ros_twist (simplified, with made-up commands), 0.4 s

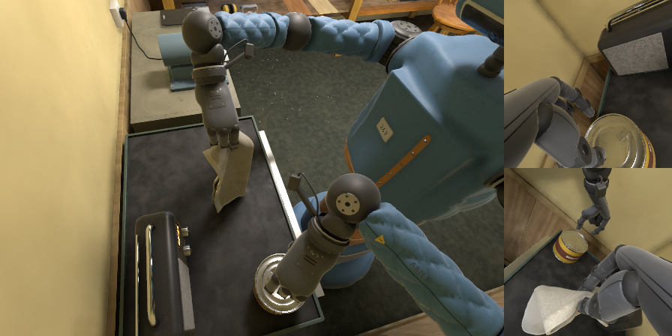R 595 -37 239, 0 3 -100, -1 100 3, 0, tips 15 38 124, 24 56 125, 6 45 64, -14 43 57. L 541 249 163, 0 -1 -100, -76 -64 1, 28, tips 17 -16 123, 26 -77 125, 6 -44 75, -13 -41 67. Camera 644 303 670, -17 -51 -84, -97 25 4

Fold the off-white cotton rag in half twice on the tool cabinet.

right_twist: {linear: {x: -0.001, y: -0.206, z: 0.024}, angular: {x: 0.00, y: 0.00, z: 0.00}}
right_gripper: {position: 0.000}
right_thumb: {thumb_x: 0.000, thumb_y: 0.000, thumb_z: 0.000}
right_index: {index_x: 0.000, index_y: 0.000, index_z: 0.000}
right_middle: {middle_x: 0.000, middle_y: 0.000, middle_z: 0.000}
right_ring: {ring_x: 0.000, ring_y: 0.000, ring_z: 0.000}
left_twist: {linear: {x: 0.000, y: -0.001, z: 0.000}, angular: {x: 0.00, y: 0.00, z: 0.00}}
left_gripper: {position: 0.028}
left_thumb: {thumb_x: 0.000, thumb_y: 0.000, thumb_z: 0.000}
left_index: {index_x: 0.000, index_y: 0.000, index_z: 0.000}
left_middle: {middle_x: 0.000, middle_y: 0.000, middle_z: 0.000}
left_ring: {ring_x: 0.000, ring_y: 0.000, ring_z: 0.000}
